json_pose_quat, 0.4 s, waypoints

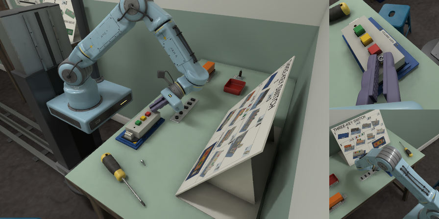R 485 -11 59, -46 -80 -37, -87 50 0, 7. Camera 856 -500 513, -44 67 -61, 84 54 -2
{"arm": {"position": [0.485, -0.011, 0.059], "rotation": [0.484, 0.416, -0.717, 0.280], "gripper": 0.007}}

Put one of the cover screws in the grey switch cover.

{"arm": {"position": [0.485, -0.011, 0.058], "gripper": 0.018}}
